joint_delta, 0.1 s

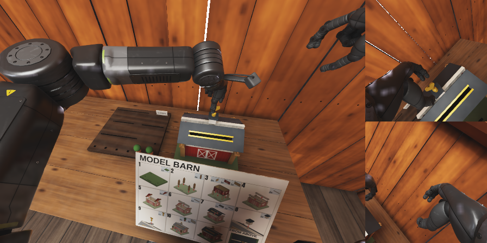R joints 151 92 -108 122 -95 64 -154, 407 -371 1291, 50 9 -86, 85 15 50, 51, tips 15 14 124, 24 80 125, 6 80 125, -10 40 66, -22 39 60. L joints 105 3 -93 90 70 -66 64, 460 -156 1101, 2 -5 -100, -86 51 -4, 48, tips 15 -15 124, 24 -79 126, 6 -78 125, -10 -40 66, -22 -39 60. Torso joints 339. Base. Head -4 46. Camera 78 -9 1431, 68 -4 -73, -7 -100 0

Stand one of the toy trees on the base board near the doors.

R500499500500500500501501t500500500i500500500m500500500r500500500l500501499 L511526524514530501454501t501499500i500500500m500500500r499500500l500500500 B500500500
